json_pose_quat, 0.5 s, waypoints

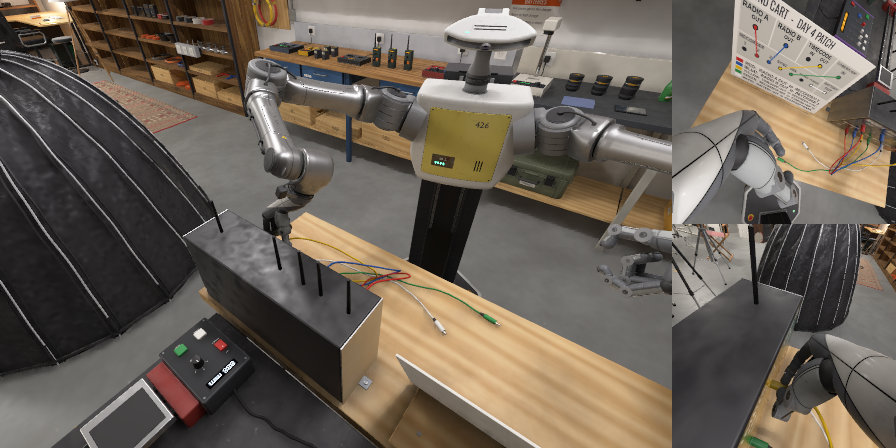R 597 -378 1011, 41 12 -90, -29 -92 -25, 0, tips 18 40 122, 19 61 123, 7 48 68, -12 47 60. L 588 243 1185, -45 -75 -49, -64 -11 76, 13, tips 16 -30 122, 18 -72 124, 6 -46 80, -11 -43 71. Base. Camera 1086 -17 1576, -71 -29 -64, -36 93 -3
{"right": {"position": [0.597, -0.378, 1.011], "rotation": [0.096, -0.960, 0.171, -0.199], "gripper": 0.000, "thumb": [0.018, 0.040, 0.122], "index": [0.019, 0.061, 0.123], "middle": [0.007, 0.048, 0.068], "ring": [-0.012, 0.047, 0.060]}, "left": {"position": [0.588, 0.243, 1.185], "rotation": [0.507, 0.744, -0.436, -0.007], "gripper": 0.013, "thumb": [0.016, -0.030, 0.122], "index": [0.018, -0.072, 0.124], "middle": [0.006, -0.046, 0.080], "ring": [-0.011, -0.043, 0.071]}, "base": [0.000, 0.000, 0.000]}

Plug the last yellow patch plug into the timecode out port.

{"right": {"position": [0.594, -0.377, 1.011], "rotation": [0.097, -0.960, 0.171, -0.200], "thumb": [0.021, 0.062, 0.111], "index": [0.024, 0.039, 0.109]}, "left": {"position": [0.590, 0.242, 1.184], "rotation": [0.506, 0.744, -0.435, -0.008], "gripper": 0.012, "index": [0.018, -0.072, 0.123], "middle": [0.006, -0.047, 0.079]}}
